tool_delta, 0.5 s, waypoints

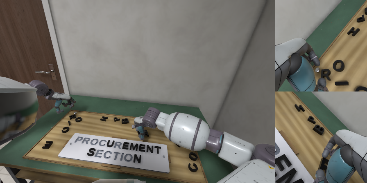R 39 629 611, 0 100 0, -30 0 95, 24, tips 25 28 134, 25 87 136, 9 56 79. L -503 573 766, 0 100 0, -54 0 -84, 23, tips 24 -28 134, 25 -88 135, 9 -54 93. Base. Camera 689, 2 46 89, 100 -5 0

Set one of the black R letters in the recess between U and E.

R632491508500500540484t501506498i501494498m500500500 L500500500500500500501t500501500i500500500m500500500 B500500500
